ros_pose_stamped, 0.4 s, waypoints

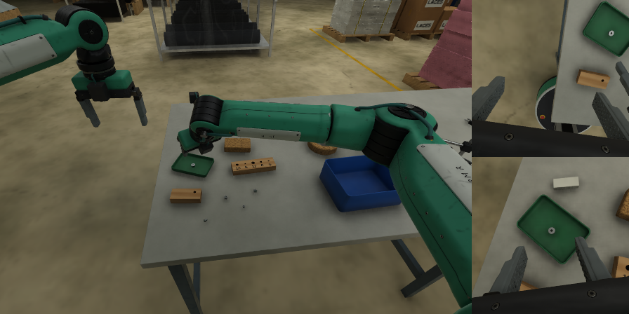R 672 95 972, 48 27 -83, 50 -87 0, 60. L 639 269 1097, 0 0 -100, 0 -100 0, 110. Camera 140 -3 1411, 74 -3 -67, -5 -100 0
right_pose: {position: {x: 0.6715, y: 0.0952, z: 0.9722}, orientation: {x: -0.924, y: -0.248, z: -0.280, w: 0.073}}
right_gripper: {position: 0.0601}
left_pose: {position: {x: 0.6392, y: 0.2691, z: 1.0970}, orientation: {x: 1.000, y: 0.000, z: -0.001, w: 0.000}}
left_gripper: {position: 0.1100}

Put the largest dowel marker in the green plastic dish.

right_pose: {position: {x: 0.6686, y: 0.0945, z: 0.9751}, orientation: {x: -0.925, y: -0.248, z: -0.278, w: 0.073}}
left_pose: {position: {x: 0.6396, y: 0.2695, z: 1.0966}, orientation: {x: 1.000, y: 0.000, z: -0.001, w: 0.000}}
